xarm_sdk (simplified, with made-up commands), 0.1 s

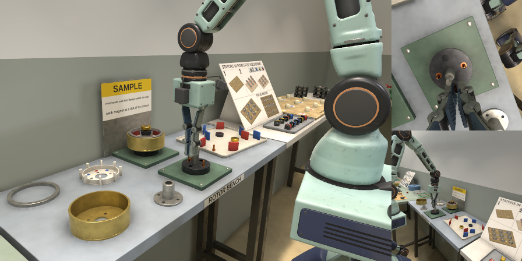R 392 -23 80, 0 0 -100, -95 31 0, 4. Base. Camera 61 640 358, 42 -86 -29, -89 -45 4
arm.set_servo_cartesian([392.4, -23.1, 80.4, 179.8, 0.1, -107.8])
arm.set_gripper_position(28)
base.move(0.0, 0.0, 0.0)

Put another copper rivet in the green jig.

arm.set_servo_cartesian([392.3, -24.1, 68.4, 180.1, 0.2, -108.0])
arm.set_gripper_position(0)
base.move(0.0, -0.1, 0.0)
